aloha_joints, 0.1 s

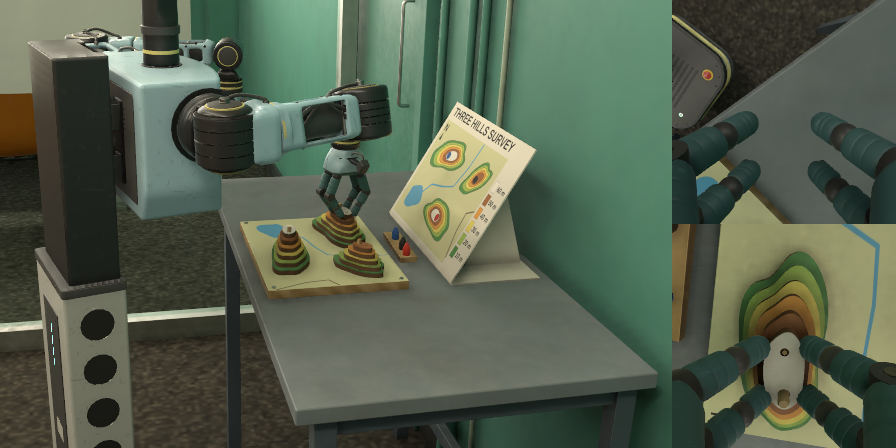R joints 92 -5 -102 67 97 -79 -108, 466 90 902, 0 0 -100, -100 2 0, 16, tips 19 -16 130, 19 17 131, -19 16 130, -19 -16 131. L joints 79 100 -77 127 93 -90 -114, 338 399 965, 0 0 -100, 78 63 0, 32, tips 18 24 131, 19 -24 131, -19 -24 131, -19 24 131. Torso joints 684. Base. Camera -436 -1490 1521, 46 82 -34, 88 -48 3
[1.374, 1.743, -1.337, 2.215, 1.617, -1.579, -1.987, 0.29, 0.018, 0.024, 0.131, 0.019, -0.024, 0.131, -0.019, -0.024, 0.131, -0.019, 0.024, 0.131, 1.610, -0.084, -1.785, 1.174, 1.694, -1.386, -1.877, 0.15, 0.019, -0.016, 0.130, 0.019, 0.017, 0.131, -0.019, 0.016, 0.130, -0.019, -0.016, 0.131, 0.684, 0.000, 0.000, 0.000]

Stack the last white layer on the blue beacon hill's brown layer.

[1.374, 1.742, -1.337, 2.214, 1.617, -1.579, -1.987, 0.29, 0.018, 0.024, 0.131, 0.019, -0.024, 0.131, -0.019, -0.024, 0.131, -0.019, 0.024, 0.131, 1.610, -0.084, -1.784, 1.174, 1.694, -1.387, -1.876, 0.03, 0.019, -0.015, 0.130, 0.019, 0.014, 0.130, -0.019, 0.014, 0.129, -0.019, -0.013, 0.130, 0.684, 0.000, 0.000, 0.000]
